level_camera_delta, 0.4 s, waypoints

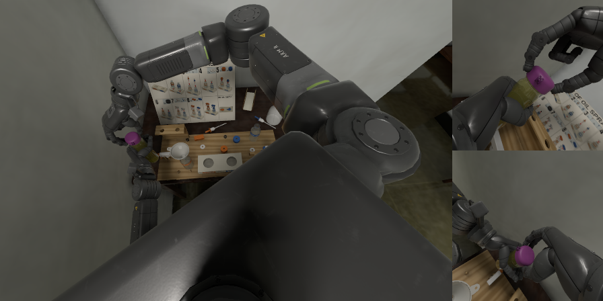R -326 453 267, 0 100 0, -88 0 -47, 41, tips 4 20 123, 26 75 125, 7 78 125, -9 43 56, -22 42 51. L -317 534 312, 26 16 95, 97 0 -26, 0, tips 15 -39 121, 20 -51 122, 5 -46 121, -12 -46 119, -27 -64 108. Base. Head -36 64. Camera 1452, 0 90 43, 100 0 0

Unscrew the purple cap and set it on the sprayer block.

R501500500499467500501t500499501i500501500m500501500r500500500l500500501 L500499500500500499500t501481493i500511496m500501499r501501500l501500500 B500500500 E501500
